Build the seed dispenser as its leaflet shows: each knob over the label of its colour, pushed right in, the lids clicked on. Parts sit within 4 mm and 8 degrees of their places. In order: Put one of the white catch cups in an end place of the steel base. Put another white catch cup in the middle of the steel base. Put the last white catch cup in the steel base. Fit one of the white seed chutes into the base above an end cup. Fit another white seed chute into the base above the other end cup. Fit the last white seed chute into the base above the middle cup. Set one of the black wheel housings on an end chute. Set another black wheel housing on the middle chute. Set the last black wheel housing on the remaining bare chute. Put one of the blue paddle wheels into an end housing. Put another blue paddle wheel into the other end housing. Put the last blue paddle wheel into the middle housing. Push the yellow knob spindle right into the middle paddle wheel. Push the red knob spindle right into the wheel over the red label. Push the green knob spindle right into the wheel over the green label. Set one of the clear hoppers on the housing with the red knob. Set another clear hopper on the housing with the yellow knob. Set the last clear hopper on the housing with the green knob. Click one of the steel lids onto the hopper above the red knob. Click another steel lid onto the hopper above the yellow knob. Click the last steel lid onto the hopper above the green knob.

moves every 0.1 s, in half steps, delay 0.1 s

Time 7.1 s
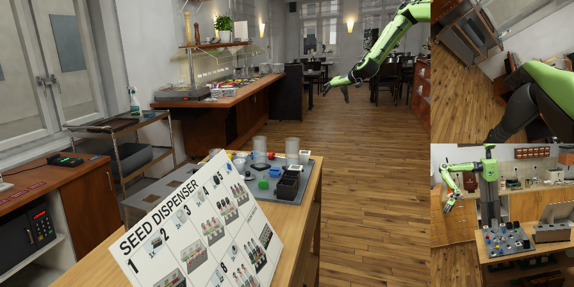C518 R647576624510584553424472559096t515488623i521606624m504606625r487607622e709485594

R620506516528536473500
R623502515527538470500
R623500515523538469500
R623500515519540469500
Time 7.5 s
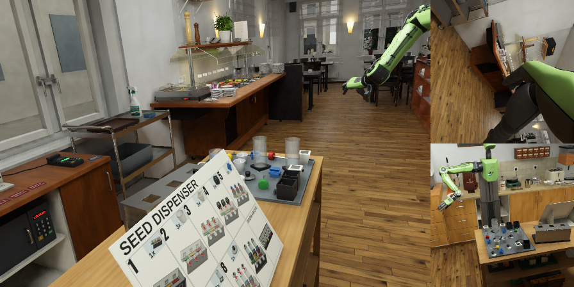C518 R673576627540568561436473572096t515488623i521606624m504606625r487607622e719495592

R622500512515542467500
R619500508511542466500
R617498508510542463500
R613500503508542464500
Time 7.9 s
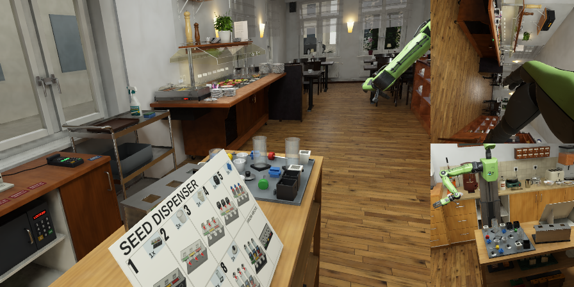C518 R699576629571549550454479586096t515488623i521606624m504606625r487607622e731506587

R603502501503542464500
R591502498500538467500
R574500497497530472500
R558500498498524479500
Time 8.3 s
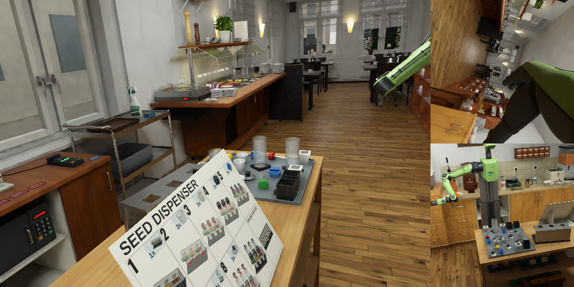C518 R721576628592528528475486596096t515488623i521606624m504606625r487607622e737516582

R536500499498516486500
hold
hold
hold
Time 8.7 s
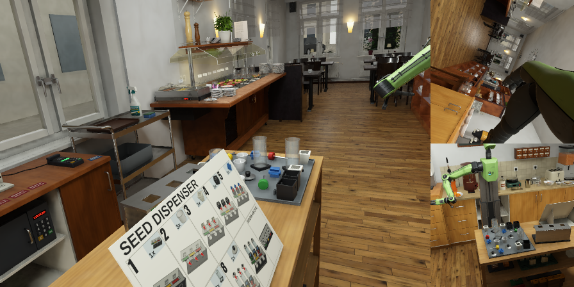C518 R727575627596521518484489598096t515488623i521606624m504606625r487607622e739519580

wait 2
R501500498r500498500
Ri501500500m501500500r500475500
Ri502500500m502500500r501445484
Ri502500500r502441459
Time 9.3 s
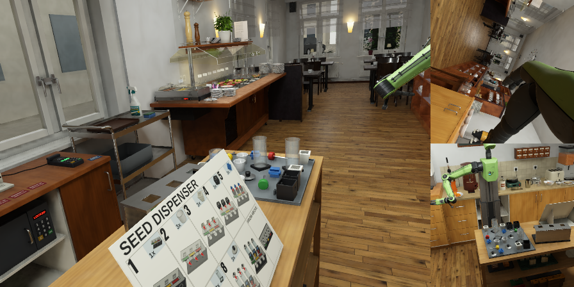C518 R727575627596521519483489598096t515488623i522605624m505606625r488577620e739519580

Rr502463446
Rr501489464
Rr501499484
Rr501500496
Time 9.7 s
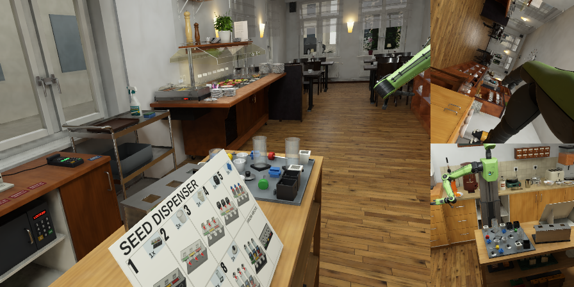C518 R727575627596521519483489598096t515488623i523606624m506606625r489541569e739519580

hold
Rr500500499 B501500504
B502500511
B503500520
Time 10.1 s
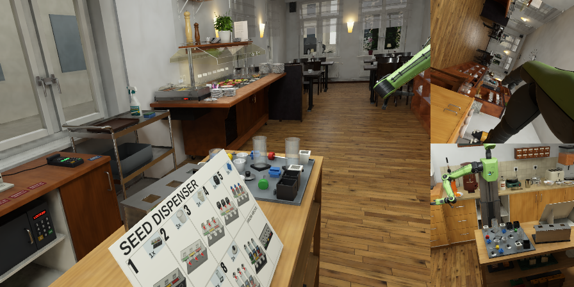C518 R725575628596521520482489598096t515488623i523606624m506606625r490540566e737519581

R496498500 B504500528
B506500535
B507500542
B508500549
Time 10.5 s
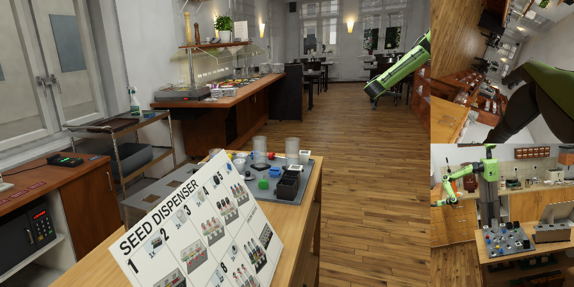C518 R710575630594521527475489596096t515488623i523606624m506606625r490540566e728519583

R497500501 B509500555
B510501561
B511501567
B512501571
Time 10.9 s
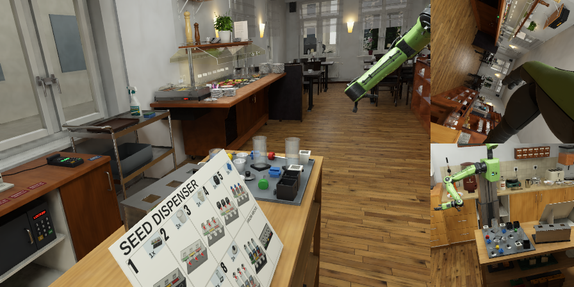C518 R674575630587521544457489590096t515488623i523606624m506606625r490540566e699519588

R499498497 B513501575
B513501579
B514501582
B514501585
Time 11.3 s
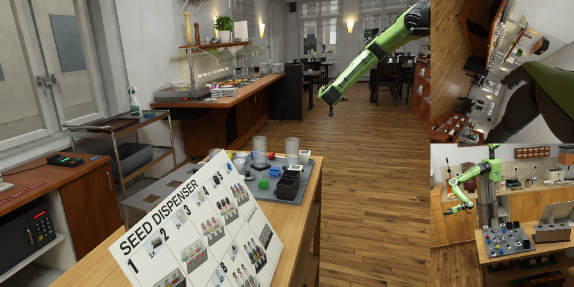C518 R637575623577521561440489579096t515488623i523606624m506606625r490540566e674519587

R499500497 B514501586
B514501588
B515501588
R501498498500498500500 B515501588
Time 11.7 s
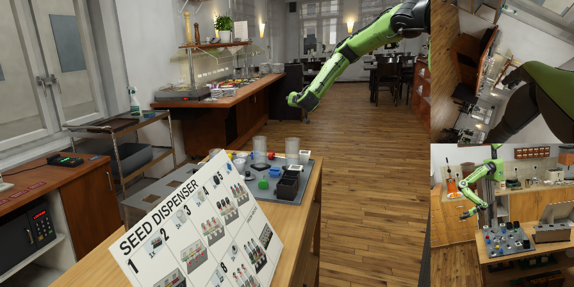C518 R594575604559521578422489562096t515488623i523606624m506606625r490540566e639519579

B515501586
B514501585
B513501582
B513501579
